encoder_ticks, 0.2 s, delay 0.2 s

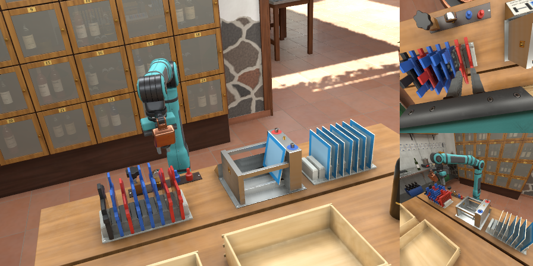R joints 2 -8 87 0 100 -14, 558 -15 1153, 0 0 -100, -20 98 0, 20. Base. Camera 1771 101 1829, -89 1 -46, 7 99 -12
2069,1959,3042,2051,3189,1893,20,0,0,2048

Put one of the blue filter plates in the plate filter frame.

2091,1964,3038,2045,3188,1870,20,0,0,2048
